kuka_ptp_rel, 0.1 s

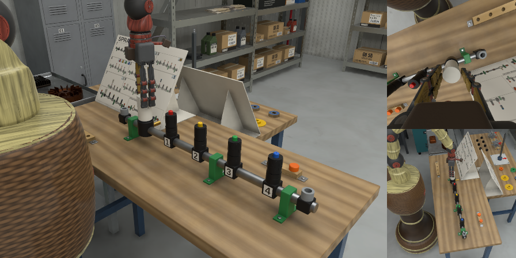R joints -21 6 41 106 0 27 -154, 444 164 162, -1 0 -100, 9 100 0, 54. Torso joints 313. Base. Camera -4 -799 558, 50 75 -43, 83 -55 0

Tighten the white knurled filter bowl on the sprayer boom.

PTP_REL {A1 -0.01, A2 0.00, A3 -0.01, A4 0.01, A5 -0.02, A6 0.05, A7 0.03}
GRIP(13.8)
